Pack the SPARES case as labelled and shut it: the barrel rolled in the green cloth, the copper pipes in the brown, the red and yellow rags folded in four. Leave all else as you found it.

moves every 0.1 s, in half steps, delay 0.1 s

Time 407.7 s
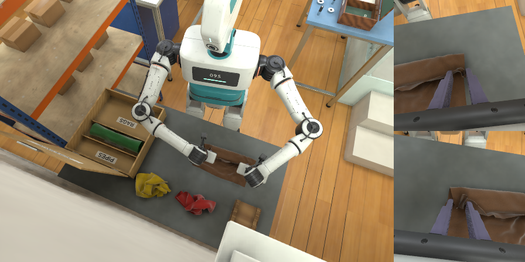C566 R504788346516591539592500462030e434722367 L560788324516591539592500462030e607718344

R477480482491500504500 L495480472491500504500
R477486482481500508500 L488486472480500507500
R476488483477500509500 L483488476477500509500
R476488483477500509500 L483488476475500510500
R474486481477500509500 L481488474475500510500
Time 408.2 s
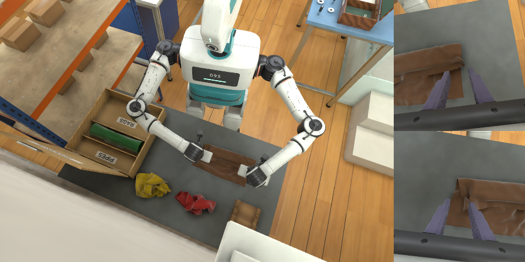C566 R497782341512595528592500462042e429716368 L557782317512595528592500462042e608714344

R476486483478500511500 L480486472477500509500
R477486482477500509500 L480486472477500509500
R478488483479500508500 L483486476480498509500
R486492490487500506500 L490492485487500506500
hold
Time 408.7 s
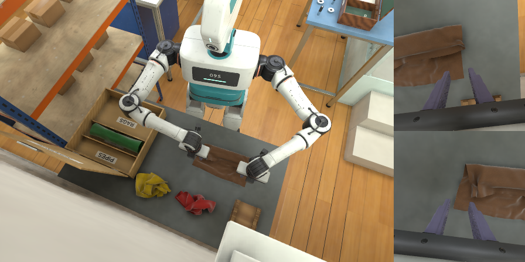C566 R491779336503600507592499462042e424710370 L552779309503600507592500462042e612712347

hold
hold
R497518495498500501500 L499518496498500501500
R496538491496500501500 L499538491496498501500
R496546488496500501500 L497546490496498501500
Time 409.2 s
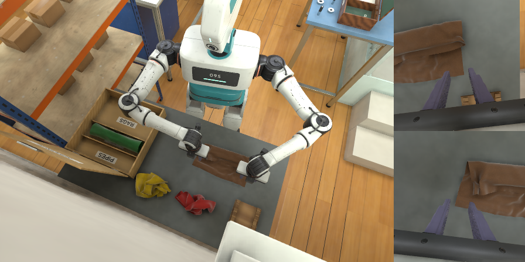C566 R490780336501600504592500462042e424710370 L552780308502600504592500461042e613712347

R495544489496498501500 L496544488497500502500
R495542489494498502500 L497542490497500502500
R495540489 L497540490494500502500
R497530492 L498530494
R500518497 L499518498
